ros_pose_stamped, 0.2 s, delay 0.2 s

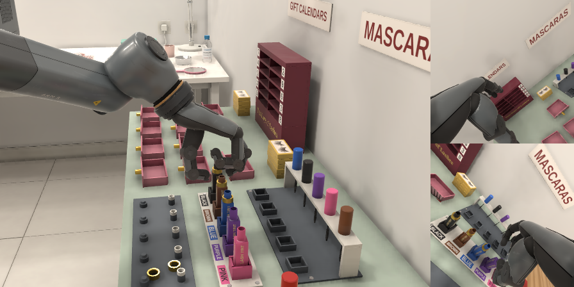R 524 -301 119, 6 -20 -98, 100 9 4, 15, tips 17 24 107, 26 68 109, 6 44 75, -13 40 66. L 544 114 392, 0 0 -100, -100 0 0, 96, tips 17 13 122, 29 -106 123, 6 -107 125, -18 -107 121. Base. Camera 442 -925 448, 11 91 -39, 99 -12 0
right_pose: {position: {x: 0.5244, y: -0.3010, z: 0.1186}, orientation: {x: 0.673, y: 0.732, z: -0.053, w: 0.091}}
right_gripper: {position: 0.0155}
right_thumb: {thumb_x: 0.0174, thumb_y: 0.0242, thumb_z: 0.1072}
right_index: {index_x: 0.0259, index_y: 0.0684, index_z: 0.1089}
right_middle: {middle_x: 0.0056, middle_y: 0.0439, middle_z: 0.0746}
right_ring: {ring_x: -0.0131, ring_y: 0.0402, ring_z: 0.0664}
left_pose: {position: {x: 0.5442, y: 0.1140, z: 0.3915}, orientation: {x: 0.707, y: -0.707, z: 0.000, w: 0.001}}
left_gripper: {position: 0.0960}
left_thumb: {thumb_x: 0.0169, thumb_y: 0.0127, thumb_z: 0.1220}
left_index: {index_x: 0.0291, index_y: -0.1060, index_z: 0.1235}
left_middle: {middle_x: 0.0056, middle_y: -0.1069, middle_z: 0.1246}
left_ring: {ring_x: -0.0180, ring_y: -0.1070, ring_z: 0.1210}
base: {forward: 0.0000, left: 0.0000, turn_left: 0.000}

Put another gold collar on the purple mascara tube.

right_pose: {position: {x: 0.4663, y: -0.3534, z: 0.0721}, orientation: {x: 0.732, y: 0.677, z: -0.050, w: 0.067}}
right_gripper: {position: 0.0158}
right_thumb: {thumb_x: 0.0175, thumb_y: 0.0242, thumb_z: 0.1072}
right_index: {index_x: 0.0264, index_y: 0.0684, index_z: 0.1088}
right_middle: {middle_x: 0.0056, middle_y: 0.0439, middle_z: 0.0744}
right_ring: {ring_x: -0.0131, ring_y: 0.0402, ring_z: 0.0665}
left_pose: {position: {x: 0.5435, y: 0.1133, z: 0.3921}, orientation: {x: 0.707, y: -0.707, z: 0.000, w: 0.000}}
base: {forward: -0.0002, left: 0.0000, turn_left: 0.000}
